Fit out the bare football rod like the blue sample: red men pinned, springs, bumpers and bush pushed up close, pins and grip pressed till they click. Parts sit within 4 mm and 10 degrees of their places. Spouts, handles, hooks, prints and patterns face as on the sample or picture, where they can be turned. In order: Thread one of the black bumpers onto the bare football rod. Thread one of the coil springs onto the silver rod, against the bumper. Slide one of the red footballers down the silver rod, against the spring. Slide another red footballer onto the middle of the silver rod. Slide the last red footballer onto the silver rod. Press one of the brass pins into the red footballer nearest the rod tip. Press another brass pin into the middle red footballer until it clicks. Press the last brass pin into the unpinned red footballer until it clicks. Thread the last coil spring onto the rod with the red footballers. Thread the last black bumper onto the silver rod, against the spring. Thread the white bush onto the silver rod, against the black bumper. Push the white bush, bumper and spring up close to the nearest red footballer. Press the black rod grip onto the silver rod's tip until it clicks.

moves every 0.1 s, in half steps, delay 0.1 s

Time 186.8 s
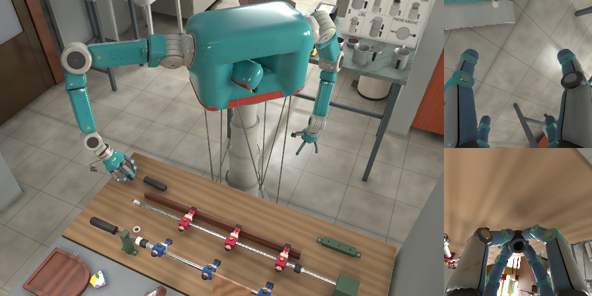C545 R408792501561578486543482588020t500484622i517500622m500518622r483500622e378684540 L603863624490594533419473552126t500573623i573500623m500427623r427500623e618748637

R492496461443472473500
R492498461442474474500
R494498460439476477500
R495498461437480478500
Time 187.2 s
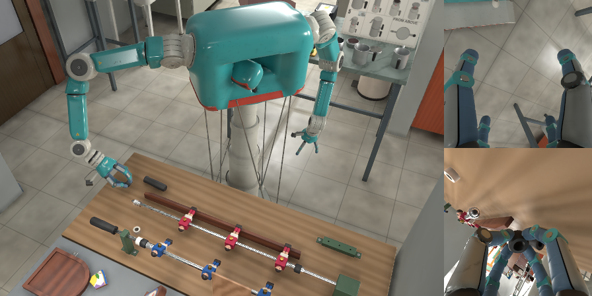C545 R406791493576558472526512596020t500484622i517500622m500518622r483500622e378703549 L603863624490594533419473552126t500573623i573500623m500427623r427500623e618748637

R495498461436484480500
R494498460434486481500
R494500463439490483500
R495500467446494484500
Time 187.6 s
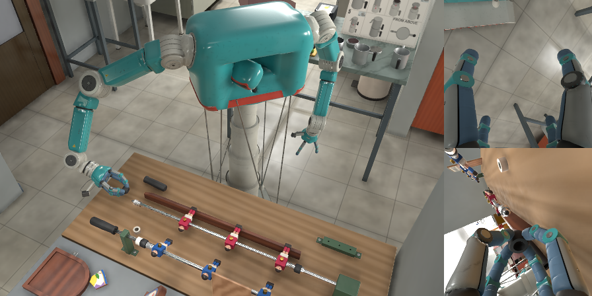C545 R405790485587529461520553582020t500484622i517500622m500518622r483500622e386725548 L603863624490594533419473552126t500573623i573500623m500427623r427500623e618748637

R497498476458498489500
R499498484473500494500
R499498493487500498500
hold
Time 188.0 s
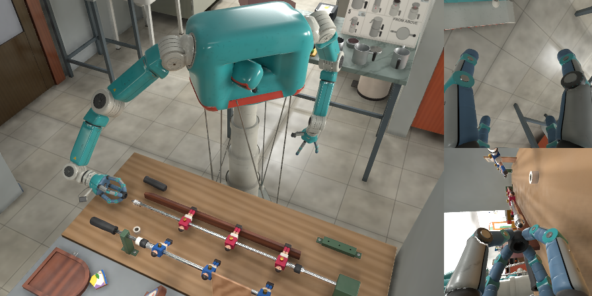C545 R404790480589511456523572565020t500484622i517500622m500518622r483500622e393734541 L603863624490594533419473552126t500573623i573500623m500427623r427500623e618748637

hold
R507500496501500501500i466501474m500464473r536501472
R515504492504500504500
R523508490504500507500
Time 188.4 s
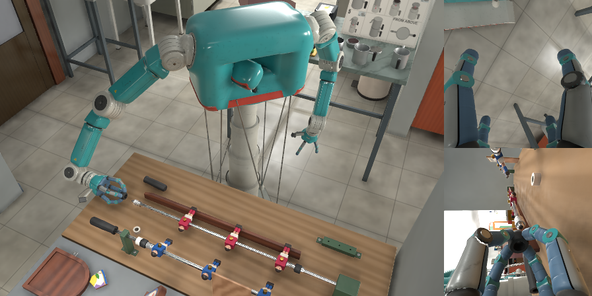C545 R406790479589513457522572566020t500484622i517500622m500518622r483500622e393733542 L603863624490594533419473552126t500573623i573500623m500427623r427500623e618748637

R528508489504500507500i466501474r536501472
R525504489503500506500i466501474r536501472
R522500488i466501474r536501472
R522500488i466501474r536501471
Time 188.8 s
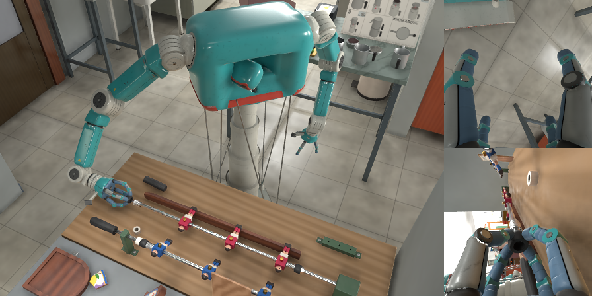C545 R411792477589517457519572567020t500484622i517500622m500518622r483500622e391732544 L603863624490594533419473552126t500573623i573500623m500427623r427500623e618748637

R523498490i466501474r536501471
R526498490i466501474r536501471
R528498489i466501474r535501472
R530498486i466501474r535501472
